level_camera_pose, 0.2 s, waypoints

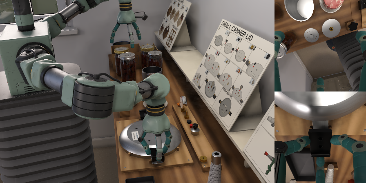R 35 616 807, 0 99 -10, 91 -4 -41, 44, tips 0 -30 146, 27 15 146, -25 15 146. L -65 374 1376, 0 100 0, 29 0 -96, 142, tips 0 82 147, 71 -41 147, -71 -41 147. Base. Camera 673, -2 43 90, 100 5 0
R509654452500599490591496459044t500500500i500500500m500500500 L484593594500600500529500404142t500500500i500500500m500500500 B500500500

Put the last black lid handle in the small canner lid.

R509656452500599490591496459029t500513495i484488493m514492495
